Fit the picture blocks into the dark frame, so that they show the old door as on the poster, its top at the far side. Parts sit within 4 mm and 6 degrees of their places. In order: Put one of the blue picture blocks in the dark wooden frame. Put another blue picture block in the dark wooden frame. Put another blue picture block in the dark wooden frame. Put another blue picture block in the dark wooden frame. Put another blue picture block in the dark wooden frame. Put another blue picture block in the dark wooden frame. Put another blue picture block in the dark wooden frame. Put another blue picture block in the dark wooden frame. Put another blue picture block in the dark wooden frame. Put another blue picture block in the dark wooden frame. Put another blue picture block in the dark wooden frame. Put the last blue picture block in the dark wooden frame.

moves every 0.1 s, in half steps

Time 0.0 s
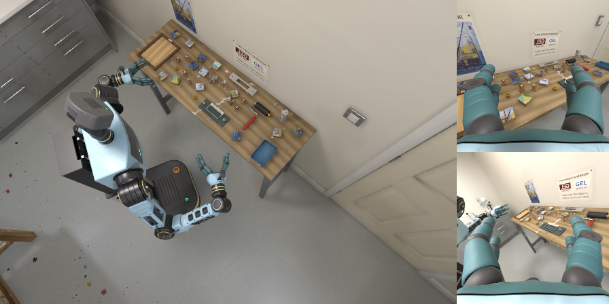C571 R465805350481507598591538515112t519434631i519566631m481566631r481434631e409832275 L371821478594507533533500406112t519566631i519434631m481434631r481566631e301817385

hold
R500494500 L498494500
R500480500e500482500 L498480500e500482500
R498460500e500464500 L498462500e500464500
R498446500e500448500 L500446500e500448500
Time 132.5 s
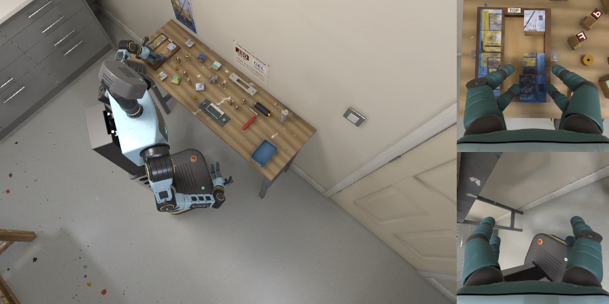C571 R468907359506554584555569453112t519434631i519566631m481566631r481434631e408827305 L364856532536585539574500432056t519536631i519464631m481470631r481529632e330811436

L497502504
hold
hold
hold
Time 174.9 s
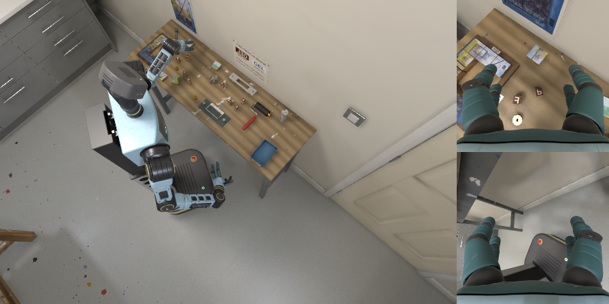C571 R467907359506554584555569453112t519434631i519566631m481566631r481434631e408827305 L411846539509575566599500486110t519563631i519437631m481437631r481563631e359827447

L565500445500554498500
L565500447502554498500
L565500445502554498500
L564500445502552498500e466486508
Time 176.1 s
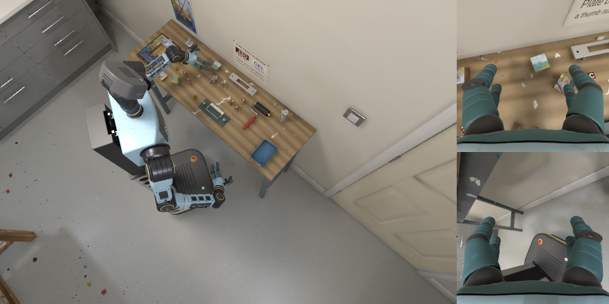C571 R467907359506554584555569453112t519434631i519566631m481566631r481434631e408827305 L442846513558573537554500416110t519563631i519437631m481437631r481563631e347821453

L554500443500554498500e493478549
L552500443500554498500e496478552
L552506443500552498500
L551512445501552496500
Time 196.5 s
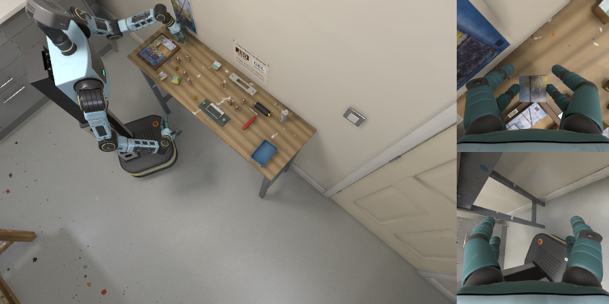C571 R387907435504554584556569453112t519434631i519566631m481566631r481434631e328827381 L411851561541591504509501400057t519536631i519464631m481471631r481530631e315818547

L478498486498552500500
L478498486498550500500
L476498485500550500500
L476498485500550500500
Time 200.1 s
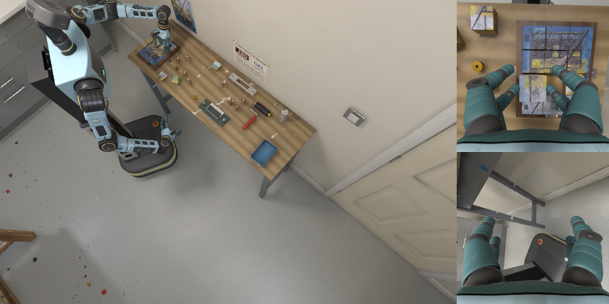C571 R387907435504554584556569453112t519434631i519566631m481566631r481434631e328827381 L377857545473591470426500567057t519536631i519464631m481471631r481530631e315801565

hold
L498504498
hold
hold
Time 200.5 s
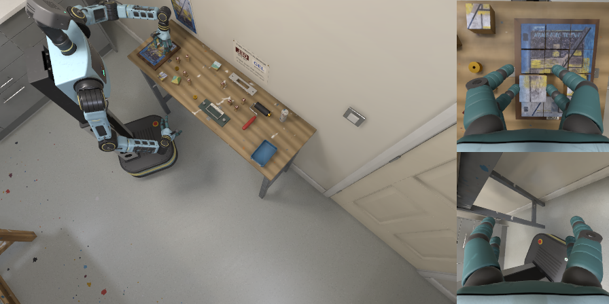C571 R387907435504554584556569453112t519434631i519566631m481566631r481434631e328827381 L376858545473591470426500568057t519536631i519464631m481471631r481530631e315801565

hold
hold
hold
hold
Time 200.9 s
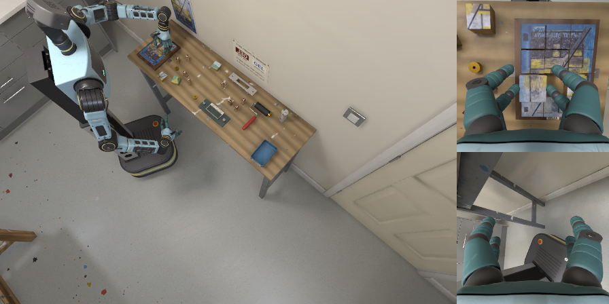C571 R387907435504554584556569453112t519434631i519566631m481566631r481434631e328827381 L376858545473591470426500568057t519536631i519464631m481471631r481530631e315801565

hold
hold
hold
L498500498
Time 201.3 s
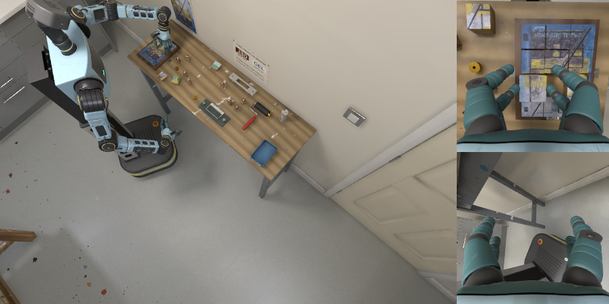C571 R387907435504554584556569453112t519434631i519566631m481566631r481434631e328827381 L376858545473591470426500568057t519536631i519464631m481471631r481530631e315801565

hold
hold
L499500496509500494500
L497504493517500485500
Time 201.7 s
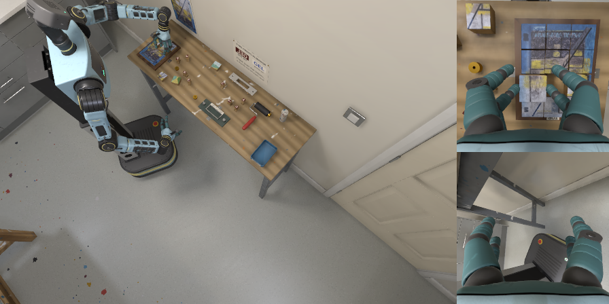C571 R387907435504554584556569453112t519434631i519566631m481566631r481434631e328827381 L377858545473592471426500568057t519536631i519464631m481471631r481530631e315801565

L496508491522500480500
L494510491520500481500
L495510493513500486500
L497510495
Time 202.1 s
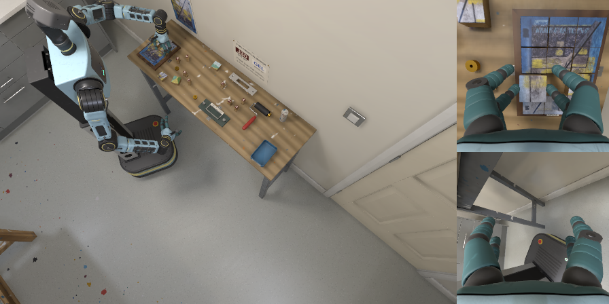C571 R387907435504554584556569453112t519434631i519566631m481566631r481434631e328827381 L376860544482597481426500568057t519536631i519464631m481471631r481530631e311801566

L496506497503500496500
L496504497
L495500495
L493498493
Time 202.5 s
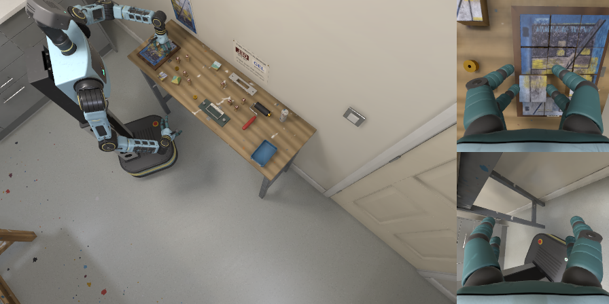C571 R387907435504554584556569453112t519434631i519566631m481566631r481434631e328827381 L376861544484597482426500568057t519536631i519464631m481471631r481530631e310801566

hold
hold
L498496500
L500492502500500502500
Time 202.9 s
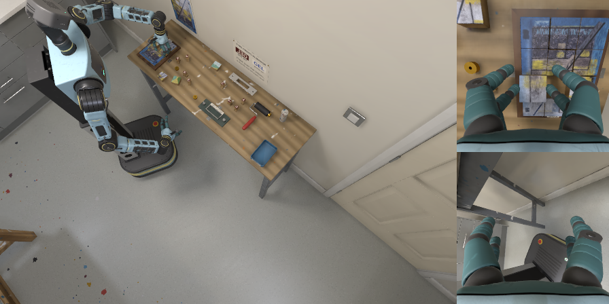C571 R387907435504554584556569453112t519434631i519566631m481566631r481434631e328827381 L376861543484597482426500568057t519536631i519464631m481471631r481530631e309801566

L503488505492500509500
L505486505485500515500
L507488505480500519500
L507490505480500519500
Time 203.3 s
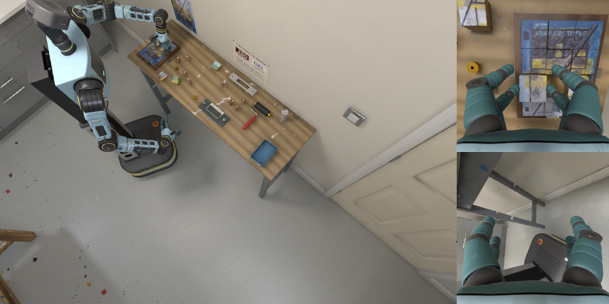C571 R387907435504554584556569453112t519434631i519566631m481566631r481434631e328827381 L376859544478595476426500568057t519536631i519464631m481471631r481530631e313801566

L504494503485500513500
hold
L498500500
hold
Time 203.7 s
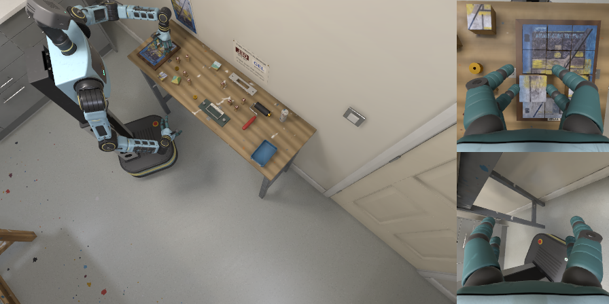C571 R387907435504554584556569453112t519434631i519566631m481566631r481434631e328827381 L377858544472591470426500568057t519536631i519464631m481471631r481530631e316801564

hold
hold
hold
hold
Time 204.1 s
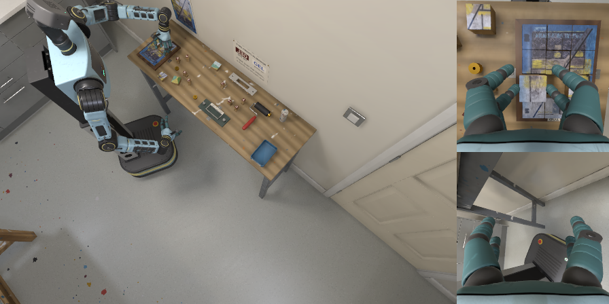C571 R387907435504554584556569453112t519434631i519566631m481566631r481434631e328827381 L377859544472591470426500568057t519536631i519464631m481471631r481530631e316801564

hold
L498500500
L498504500
L498510500
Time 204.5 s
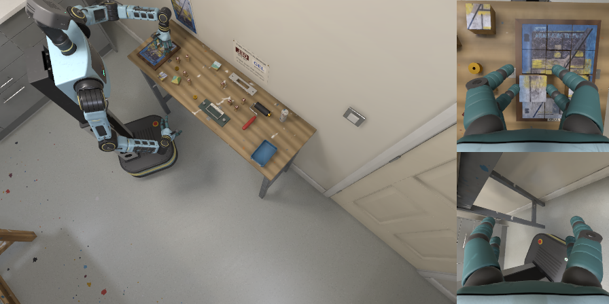C571 R387907435504554584556569453112t519434631i519566631m481566631r481434631e328827381 L377859545472591470426500568057t519536631i519464631m481471631r481530631e316801564

L498514500
L496512501
L495510503
L496512501
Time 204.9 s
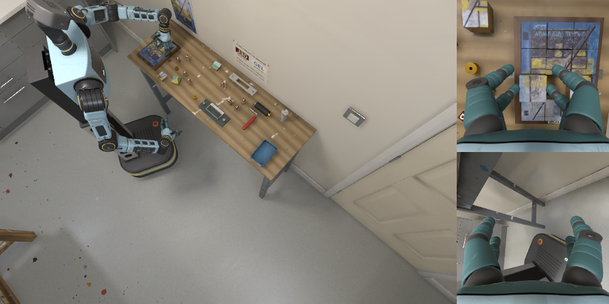C571 R387907435504554584556569453112t519434631i519566631m481566631r481434631e328827381 L376861545472591470426500568057t519536631i519464631m481471631r481530631e316802564

L496514501
L498518500
L498520500
L498516498
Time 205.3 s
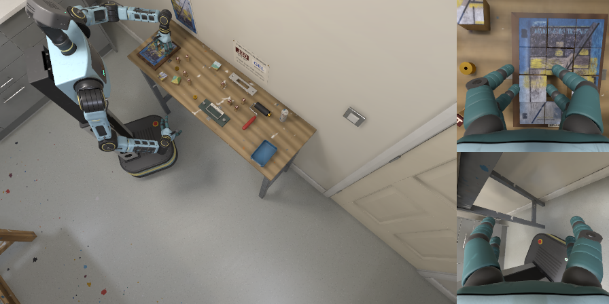C571 R387907435504554584556569453112t519434631i519566631m481566631r481434631e328827381 L376864545472591470426500568057t519536631i519464631m481471631r481530631e316803563

L500510498
L501502496500500498500
L501500496
hold
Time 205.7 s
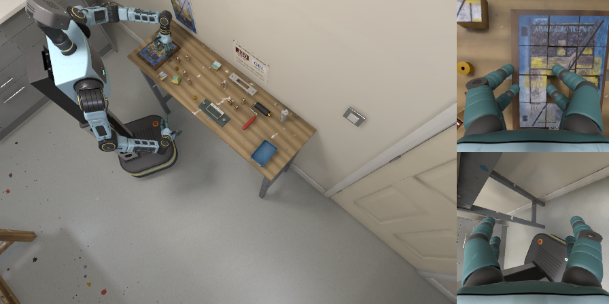C571 R387907435504554584556569453112t519434631i519566631m481566631r481434631e328827381 L376865545472591470426500568057t519536631i519464631m481471631r481530631e316803563

hold
hold
hold
hold
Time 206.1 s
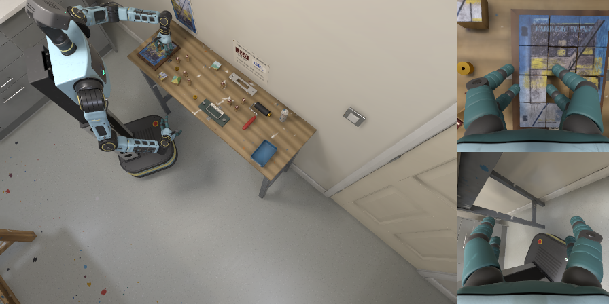C571 R387907435504554584556569453112t519434631i519566631m481566631r481434631e328827381 L376865545473591470426500568057t519536631i519464631m481471631r481530631e316803563

hold
hold
L500498498m500507499r500493499
L500496498m500499500r500499500
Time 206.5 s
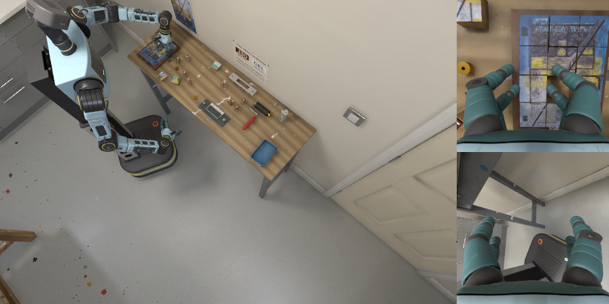C571 R387907435504554584556569453112t519434631i519566631m481566631r481434631e328827381 L376865545473591470426500568057t519536631i519464631m481471631r481530632e316803563

L500494498t500502500i500498500m500498500r500502500
L498492498t500505500i500495500m500496500r500504500
L498488498t500511500i500489500m500484500r500515499
L498478498t500521500i500479500m500474500r500526499
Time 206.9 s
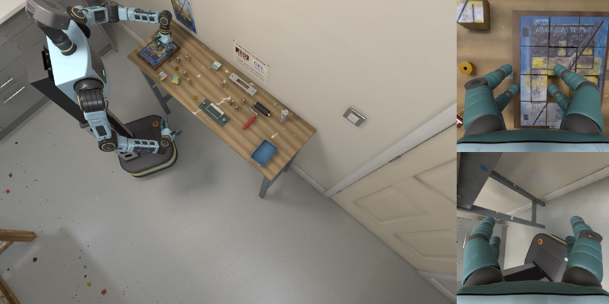C571 R387907435504554584556569453112t519434631i519566631m481566631r481434631e328827381 L377864545473591470426500568066t519541631i519459631m481466631r481535632e316803563

L499454496500496500500t500522500i500477500m500471500r500528499
L498430491498490502500
L498426477497478504500i500491499
L499438463495466505500r500504500
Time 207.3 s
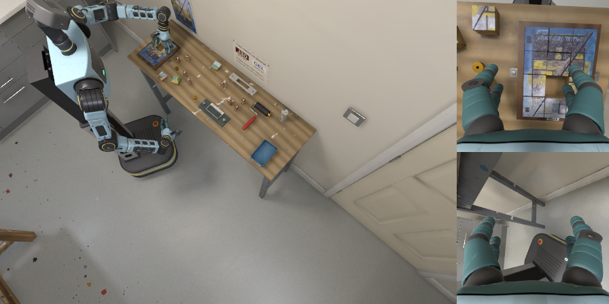C571 R387907435504554584556569453112t519434631i519566631m481566631r481434631e328827381 L377856543474591469423500564109t519563631i519438631m481439632r481562631e315801565

L499460453493456505500
L500476449491450504500
L500488447491448504500
L500494447491448504500
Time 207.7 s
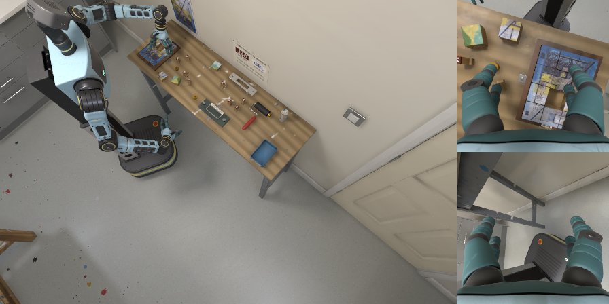C571 R387907435504554584556569453112t519434631i519566631m481566631r481434631e328827381 L377850536481589460410500543110t519563631i519437631m481437631r481563631e312802565

L500498447491448504500
L500498449489448502500
L498498449490448500500
L498498449490448500500
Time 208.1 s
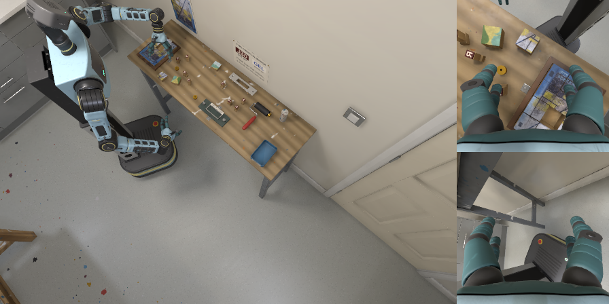C571 R387907435504554584556569453112t519434631i519566631m481566631r481434631e328827381 L378850528492587452401500516110t519563631i519437631m481437631r481563631e306805564

L498498449490448500500
L499498451490448500500
L499498451490448498500
L499498451490448498500
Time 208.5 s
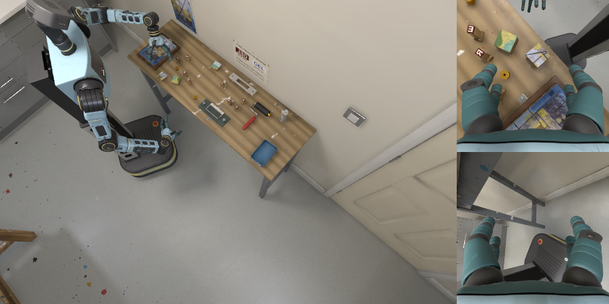C571 R387907435504554584556569453112t519434631i519566631m481566631r481434631e328827381 L378850520507585447401500488110t519563631i519437631m481437631r481563631e300807564

L497498451490448498500
L497498451490448498500
L497498451491448496500e456506494
L497498451491448494500
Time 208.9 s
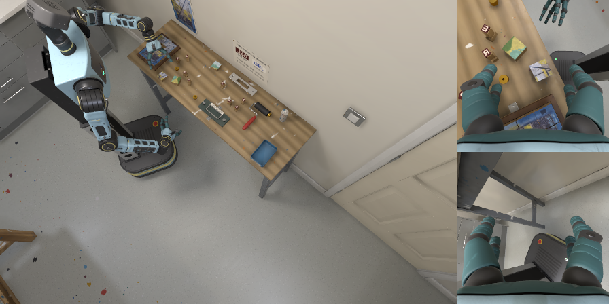C571 R387907435504554584556569453112t519434631i519566631m481566631r481434631e328827381 L378850512523582447408500460110t519563631i519437631m481437631r481563631e293808562

L495500450493448495500
L495502450493448495500
L495508452493452495500
L496514458493458495500
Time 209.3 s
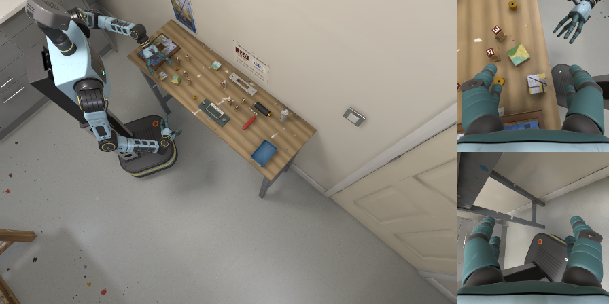C571 R387907435504554584556569453112t519434631i519566631m481566631r481434631e328827381 L379850505539579453423500437110t519563631i519437631m481437631r481563631e287810559

L497514473495472495500
hold
hold
L498500498500498500500
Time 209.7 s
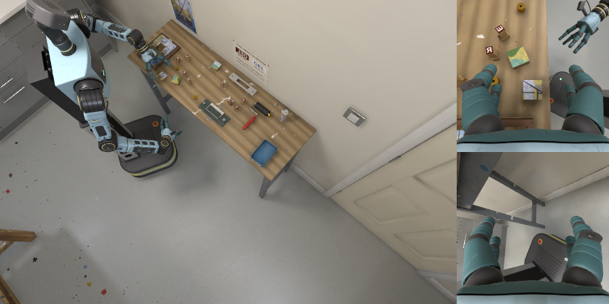C571 R387907435504554584556569453112t519434631i519566631m481566631r481434631e328827381 L378852501546577457431500428110t519563631i519437631m481437631r481563631e283813556

hold
hold
hold
L498524500t500494500i500506500m500505500r500494500
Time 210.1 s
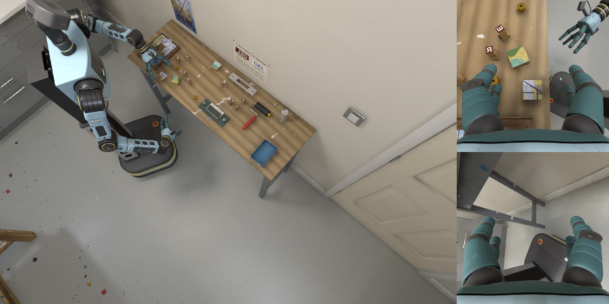C571 R387907435504554584556569453112t519434631i519566631m481566631r481434631e328827381 L378852501546578457431500427110t519563631i519437631m481437631r481563631e283813556

L496548501t500488500i500512500m500511500r500488500
L495568503t500488500i500512500m500511500
L495570503t500489500i500512500m500510500r500489500
L496558501t500489500i500512500m500510500r500489500
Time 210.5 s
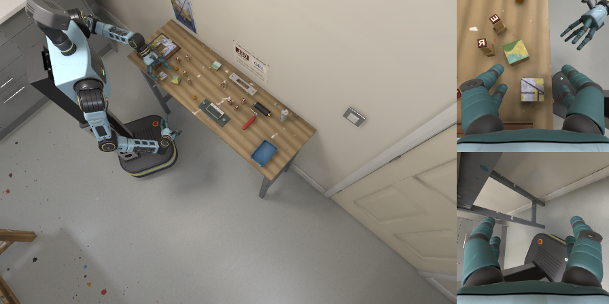C571 R387907435504554584556569453112t519434631i519566631m481566631r481434631e328827381 L378861502546578457431500427085t519550631i519449631m481448632r481552631e282814554

L496542499t500489500i500512500m500510500r500489500
L498524500t500489500i500511500m500510500r500489500
Lt500496500i500505500m500510500r500491500
Lt500496500i500504500m500504500r500496500
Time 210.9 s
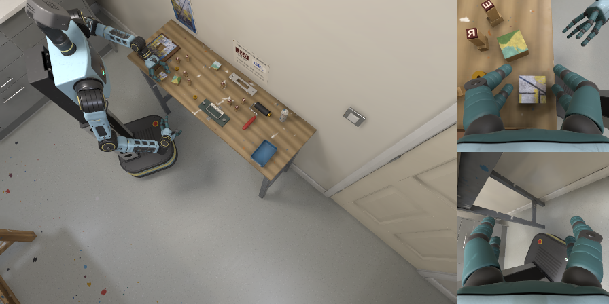C571 R387907435504554584556569453112t519434631i519566631m481566631r481434631e328827381 L378866502546578457431500427061t519538631i519461631m481459632r481540632e282815553

Lm500504500r500497500
Lt500497500i500504500r500497500
Lt500493499i500511499m500510499r500490499
Lt500495500i500510499m500513500r500488500
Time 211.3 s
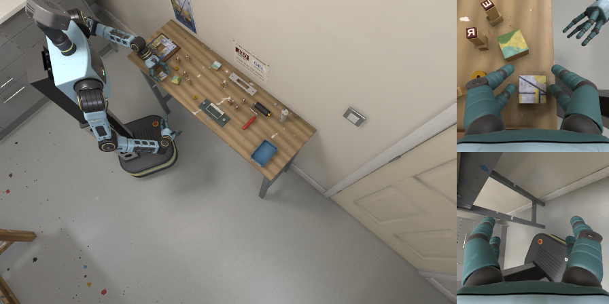C571 R387907435504554584556569453112t519434631i519566631m481566631r481434631e328827381 L378866502546578457431500427054t519535631i519465631m481463632r481535631e282815553

Lr500488500
Lt500499500m500515497r500485497
Lm500515497r500485497
hold
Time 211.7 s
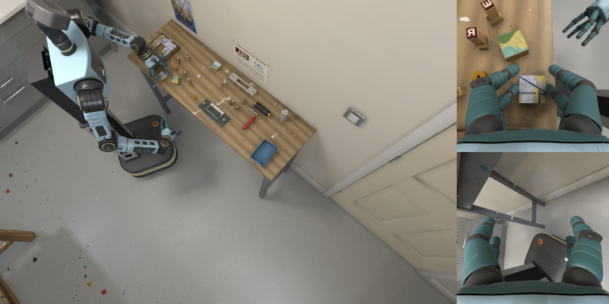C571 R387907435504554584556569453112t519434631i519566631m481566631r481434631e328827381 L378866502546578457431500427043t519531631i519472630m481470632r481529632e282815553

hold
hold
hold
hold
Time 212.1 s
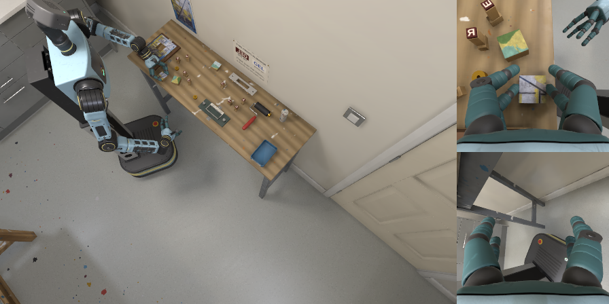C571 R387907435504554584556569453112t519434631i519566631m481566631r481434631e328827381 L378866502546578457431500427043t519531631i519472630m481470632r481529632e282815553

hold
L498472500
L499446504
L504424523
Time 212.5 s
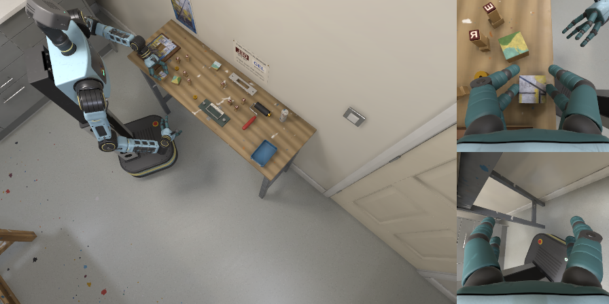C571 R387907435504554584556569453112t519434631i519566631m481566631r481434631e328827381 L378863502546578457431500427043t519531631i519472630m481470632r481529632e282814553

L505420548
L503430578500498500500
L497444601
L487462622
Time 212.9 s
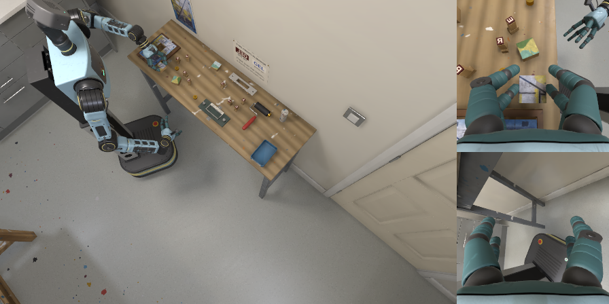C571 R387907435504554584556569453112t519434631i519566631m481566631r481434631e328827381 L379852512546578457432500427043t519531631i519472630m481470632r481529632e281807561

L481478633
L476490638
L476496638
L479504632
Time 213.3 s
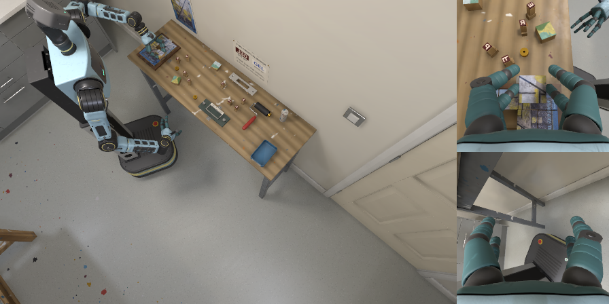C571 R387907435504554584556569453112t519434631i519566631m481566631r481434631e328827381 L375849533546578457432500427043t519531631i519472630m481470632r481529632e275794569

L480512624500498500500
L484526605
L486538583
L492538551
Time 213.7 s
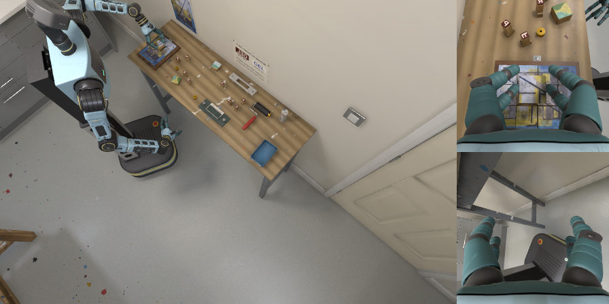C571 R387907436504554584556569453112t519434631i519566631m481566631r481434631e328827381 L373853551546577457432499426043t519531631i519472630m481470632r481529632e273790570

L495530526
L497518507
L498512500
L498506498502500500500
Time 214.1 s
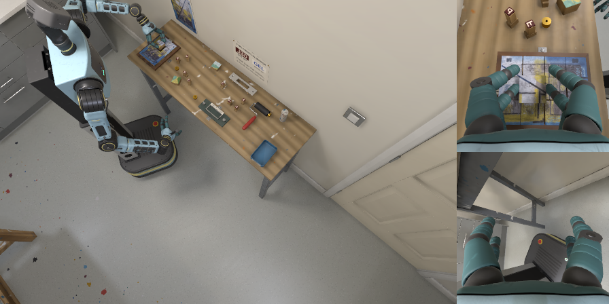C571 R387907436504554584556569453112t519434631i519566631m481566631r481434631e328827381 L372857554546577457432500426043t519531631i519472630m481470632r481529632e274792569

hold
hold
hold
hold
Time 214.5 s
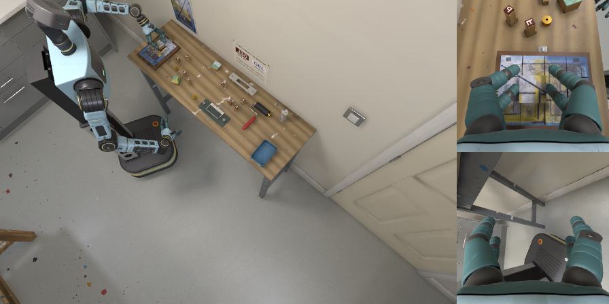C571 R387907436504554584556569453112t519434631i519566631m481566631r481434631e328827381 L372857554546578457432500426043t519531631i519472630m481470632r481529632e274792569

hold
hold
hold
L501500496
